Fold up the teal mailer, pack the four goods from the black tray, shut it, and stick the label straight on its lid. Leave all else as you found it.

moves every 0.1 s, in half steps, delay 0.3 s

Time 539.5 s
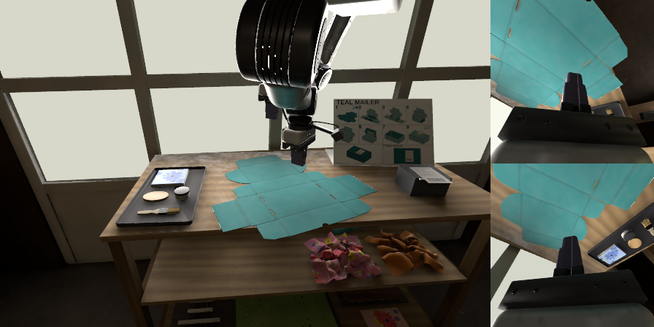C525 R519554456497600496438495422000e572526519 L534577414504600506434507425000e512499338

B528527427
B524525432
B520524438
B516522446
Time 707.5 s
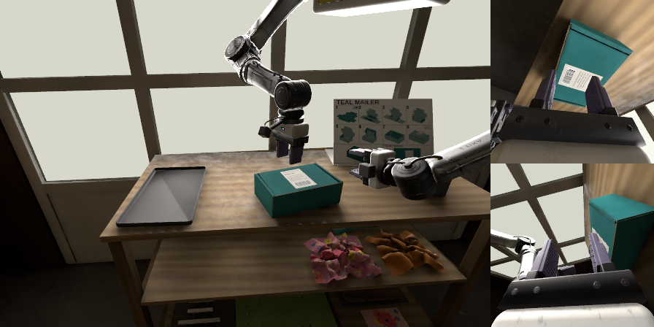C525 R579577416468518593505598483050e659518368 L528573413500600499448500586053e497506486

L482492490500494500500
L494498497
hold
hold
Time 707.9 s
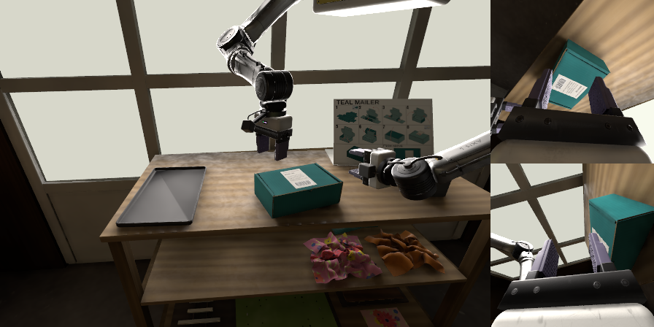C525 R579577416468518593505598483050e659518368 L517567407500600499437501578060e492499482

hold
hold
hold
hold
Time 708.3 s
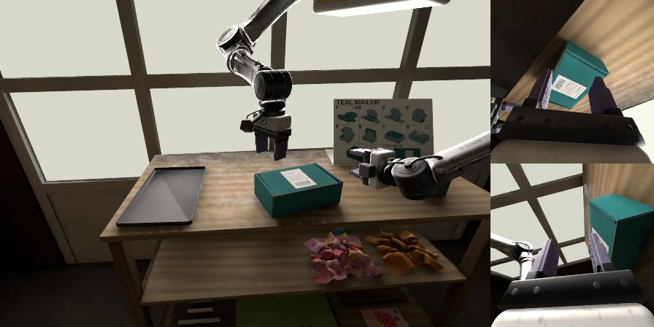C525 R579577416468518593505598483050e659518368 L516567407500600499437501578060e491498482

hold
hold
hold
hold
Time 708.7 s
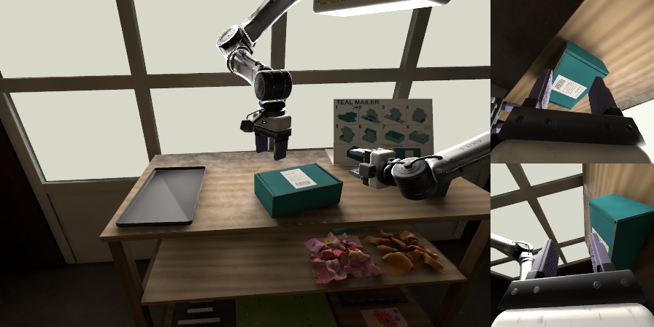C525 R579577416468518593505598483050e659518368 L517567407500600499437501578060e491498482

done
